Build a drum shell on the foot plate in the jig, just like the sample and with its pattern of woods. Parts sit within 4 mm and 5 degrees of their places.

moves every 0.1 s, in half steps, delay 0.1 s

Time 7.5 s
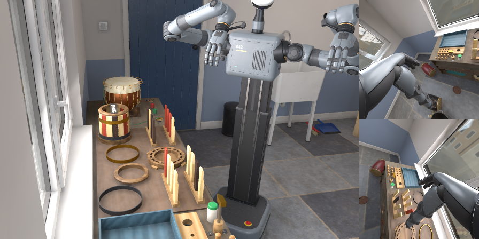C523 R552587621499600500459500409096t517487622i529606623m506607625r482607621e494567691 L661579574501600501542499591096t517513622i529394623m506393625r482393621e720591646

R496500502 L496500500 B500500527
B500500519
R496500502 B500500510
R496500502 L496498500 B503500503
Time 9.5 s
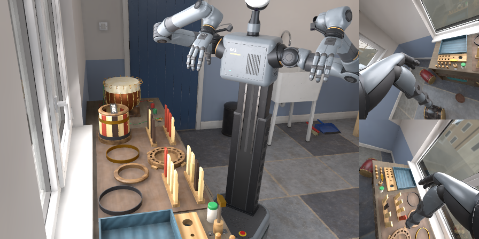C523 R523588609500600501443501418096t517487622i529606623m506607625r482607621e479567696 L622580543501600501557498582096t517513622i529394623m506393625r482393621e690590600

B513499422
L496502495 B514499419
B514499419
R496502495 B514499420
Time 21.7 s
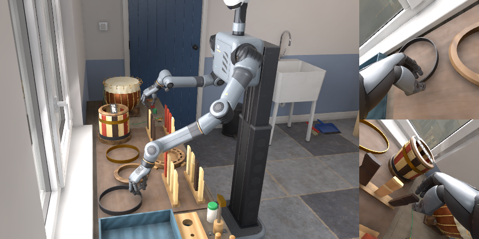C523 R455695759494597524403500476025t517526624i525568624m506568624r487540567e568651774 L461736576518598509586480547017t517469623i525435624m506436624r487460566e552639595

L499526503t500499501i500503501m500504501r500500501
L501516502t500501502i500502501m500503501r500500501
L502506499t500498500i500504500m500503500
L502504499t500497499i500502499m500502499
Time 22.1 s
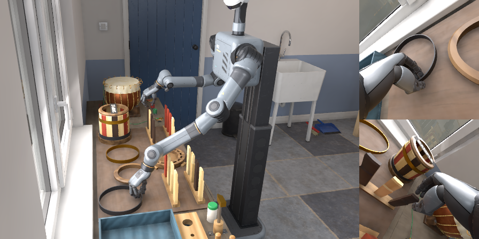C523 R455695759494597523403500476025t517526624i525568624m506568624r487540567e568651774 L461739577517598509586480547011t517468624i525439625m506440625r487460567e549640598

L502504499t501488496i500506498m500506497r500500498
Lt502482494i499508497m500509496r500500497
Lt502483494i499508498m500508497r500500497
Lt503475488i499511496m500512494r500500497
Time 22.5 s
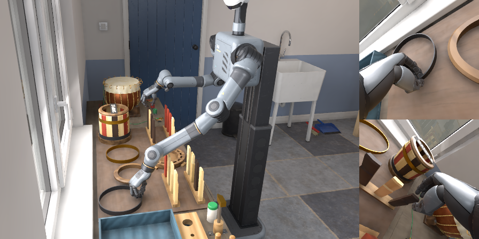C523 R455695759494597524403500476025t517526624i525568624m506568624r487540567e568651774 L461740577518598509586480547000t517460622i524445623m506444623r487460564e549640599

Lt504471485i499513495m500514493r500500497
L500496500t504471485i499514494m500516492r500500497
L500490500r500500497
L499478498t505471484i499515493m500517491r500500497
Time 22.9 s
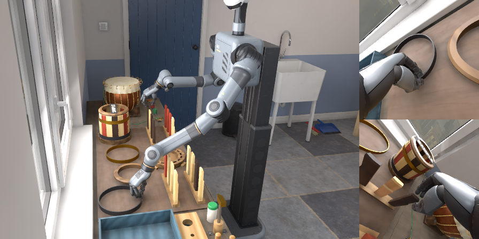C523 R455695759494597524403500476025t517526624i525568624m506568624r487540567e568651774 L461739577517598509586481547000t517459622i524445623m506445623r487460560e550640598

L499462498t505470484i499514494
L497442497498500501500e530486453
L496426500498502505500r500499499
L504414509493508514500
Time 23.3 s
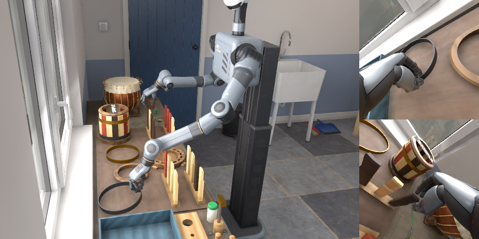C523 R455695759494597524403500476025t517526624i525568624m506568624r487540567e568651774 L460728576515598508587483546000t517458621i524445624m506445624r487460558e556637589

L513410521490512522500t505472485i499516493r500499499
L521416535487514527500
L527424545486516530500t504474486i499519491r500499499
L535430557486516534500
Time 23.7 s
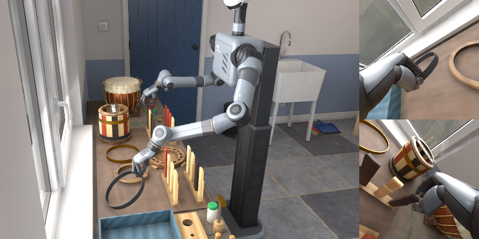C523 R455695759494597524403500476025t517526624i525568624m506568624r487540567e568651774 L465708584494600497593507537000t517456620i524442625m506444625r487458557e574637580

L539432564487516536500t504476487m500518488r500499499
L546434570488516533500
L547434571490518532500e585508512
L548442573490518534500e584512524
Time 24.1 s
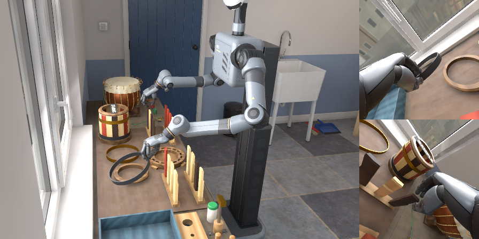C523 R455695759494597524403500476025t517526624i525568624m506568624r487540567e568651774 L473696597472596492592529525000t517456620i524442624m506443625r486457556e593638581

L550452573491516536500e586520540
L550462573491516536500t504477488m500520487e587528559
L549472571493516535500e587532579
L549484571494514533500e581532592
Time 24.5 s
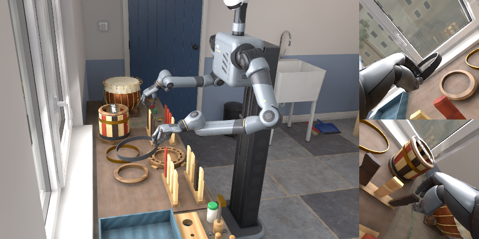C523 R455695759494597524403500476025t517526624i525568624m506568624r487540567e568651774 L484686615445583492583555512000t517456620i524442624m506443625r486457556e612643592

L547494571494512528500e563514567
L549500577497512523500e540494524
L551502587499510518500e528486504
L554504594499506513500
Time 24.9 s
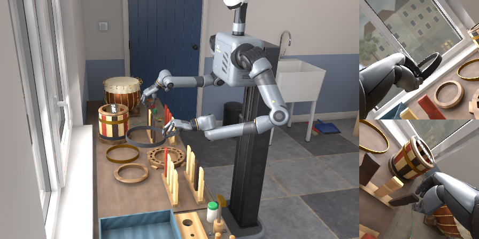C523 R455695759494597524403500476025t517526624i525568624m506568624r487540567e568651774 L495686632434575495574567505000t517456620i524442624m506443625r486457556e623644601

L557508595
L556522594
L552538589
L548554580t505478489i498520490m500521486
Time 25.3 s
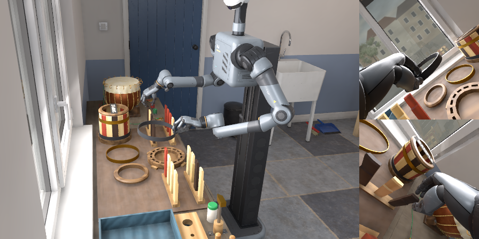C523 R455695759494597524403500476025t517526624i525568624m506568624r487540567e568651774 L505691650432573495573568505000t517456620i524442624m506443625r486457556e627644607

L542572569
L535584557
L527590545e470526526
L519592531
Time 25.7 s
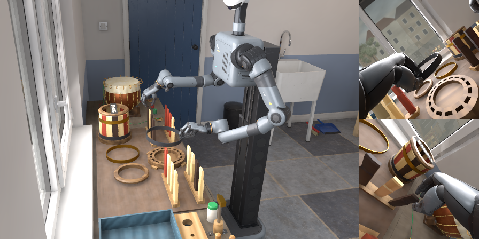C523 R455695759494597524403500476025t517526624i525568624m506568624r487540567e568651774 L513708663432573495573568505000t517457620i524443624m506443625r486457556e622649613

L511588515
L503576503
L502560499
L502542499
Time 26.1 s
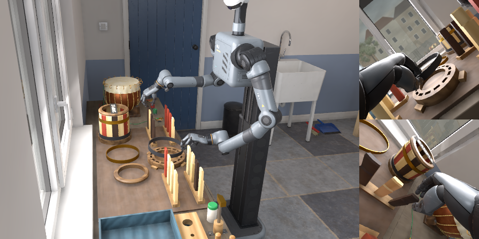C523 R455695759494597524403500476025t517526624i525568624m506568624r487540567e568651774 L514727665432573496573568504000t517457620i524443624m506444625r486457556e613654616

L502524499
L502512499
L500502500
hold
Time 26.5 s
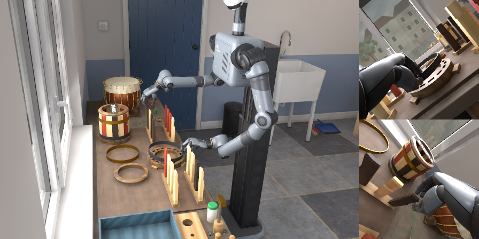C523 R455695759494597524403500476025t517526624i525568624m506568624r487540567e568651774 L514729665432573496573568504000t517457620i524443624m506444625r486457556e611655616

hold
L502498499499498503500t504479490m500521485
hold
R497500499 L502498504500500500500
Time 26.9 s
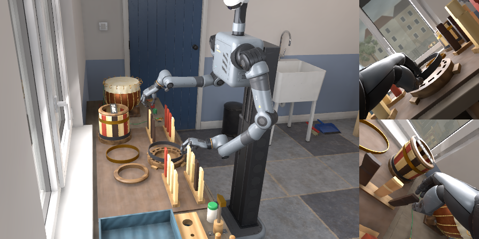C523 R455695759494597524403500476025t517526624i525568624m506568624r487540567e568651774 L515729665432573495573568505000t517457621i524443624m506444625r486457556e611655617

R497500497t500501500i500499500m500498500 L500498506498500496500
R494504496t500504500m500499500 L500500511496500491500
R495510498t500502500m500499500 L501502513497500488500
R497518499t500503500i500499500m500499500 L502502510498500490500
